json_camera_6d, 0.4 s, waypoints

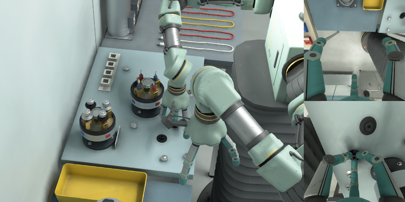R 78 69 1710, -1 71 70, -74 -48 48, 12, tips 0 -15 146, 12 7 146, -12 7 146. L 122 138 1201, -1 72 70, -40 -64 65, 142, tips 0 82 147, 71 -41 147, -71 -41 147. Base. Camera 1266, 2 -71 -70
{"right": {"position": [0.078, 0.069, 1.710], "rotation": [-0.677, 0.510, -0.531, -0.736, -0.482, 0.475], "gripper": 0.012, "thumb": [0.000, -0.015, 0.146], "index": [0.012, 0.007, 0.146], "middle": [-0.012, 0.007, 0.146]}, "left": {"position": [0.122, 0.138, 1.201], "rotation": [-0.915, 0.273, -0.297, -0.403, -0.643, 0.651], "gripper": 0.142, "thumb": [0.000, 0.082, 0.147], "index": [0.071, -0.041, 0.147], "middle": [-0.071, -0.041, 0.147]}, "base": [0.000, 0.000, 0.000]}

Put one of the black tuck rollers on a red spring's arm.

{"right": {"position": [0.049, -0.041, 1.636], "rotation": [-0.730, 0.473, -0.494, -0.684, -0.520, 0.512], "gripper": 0.000, "thumb": [0.000, -0.007, 0.142], "index": [0.002, 0.001, 0.141], "middle": [-0.002, 0.001, 0.141]}, "left": {"position": [0.122, 0.139, 1.201], "rotation": [-0.915, 0.273, -0.297, -0.403, -0.643, 0.651], "gripper": 0.142, "thumb": [0.000, 0.082, 0.147], "index": [0.071, -0.041, 0.147], "middle": [-0.071, -0.041, 0.147]}, "base": [0.000, 0.000, 0.000]}
